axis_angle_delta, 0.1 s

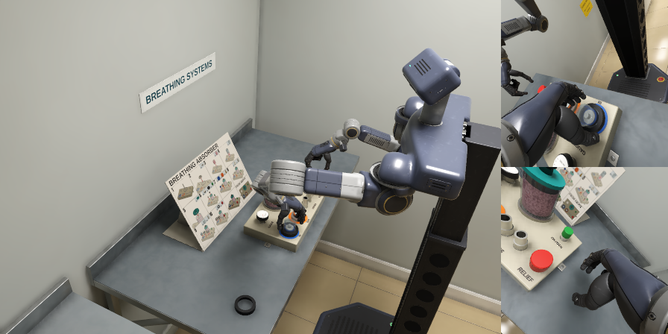R 414 -280 928, 0 1 -100, 97 25 0, 50, tips 15 14 124, 24 79 125, 7 80 125, -9 40 66, -21 39 59. L 392 100 916, 0 0 -100, 63 78 0, 75, tips 15 -2 124, 21 -92 125, 4 -92 126, -13 -91 122, -28 -93 108. Base. Camera 51 1197 1928, 35 -75 -56, -90 -44 3

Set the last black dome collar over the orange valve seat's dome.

right position: -0.1 0.0 0.0; thumb: 0.0 0.0 0.0; index: 0.0 0.0 0.0; middle: 0.0 0.0 0.0; ring: 0.0 0.0 -0.1; little: 0.0 0.0 -0.1
left position: 0.0 0.7 2.6; rotation: 0.01 0.01 1.00 5.5; gripper: 7.5; thumb: 0.0 0.0 0.0; index: 0.0 0.0 0.0; middle: 0.0 -0.1 0.0; little: 0.0 0.0 0.0
base: 0.0 0.0 0.0
